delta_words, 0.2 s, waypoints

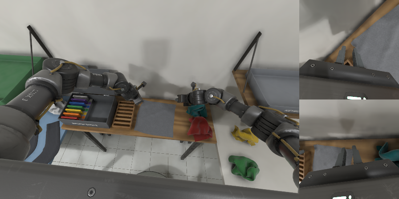R 195 708 502, -31 81 50, 95 27 15, 20. L -66 706 519, 20 87 45, 48 31 -82, 22. Base. Head 6 54. Camera 779, 0 81 58, 100 0 0

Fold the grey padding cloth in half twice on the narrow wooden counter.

R left 2 up 9 near 14 tipnear 1 ccw 5 tipright 2 open 4 L left 4 up 8 near 13 tipnear 1 cw 3 tipleft 1 B500500500
